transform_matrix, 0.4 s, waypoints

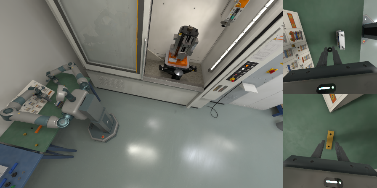R 676 -353 45, 0 0 -100, 82 -57 0, 46. L 570 -32 156, 0 0 -100, -100 1 0, 20. Base. Camera -731 395 1460, 5 -52 -85, -98 -18 5
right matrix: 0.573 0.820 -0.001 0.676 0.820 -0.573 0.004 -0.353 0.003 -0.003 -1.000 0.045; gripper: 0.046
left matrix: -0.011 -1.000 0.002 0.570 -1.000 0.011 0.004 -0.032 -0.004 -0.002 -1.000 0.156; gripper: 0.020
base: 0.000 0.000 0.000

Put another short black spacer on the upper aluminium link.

right matrix: 0.572 0.820 0.000 0.676 0.820 -0.572 0.004 -0.352 0.003 -0.002 -1.000 0.046
left matrix: -0.007 -1.000 0.001 0.568 -1.000 0.007 0.003 -0.041 -0.003 -0.001 -1.000 0.157; gripper: 0.010
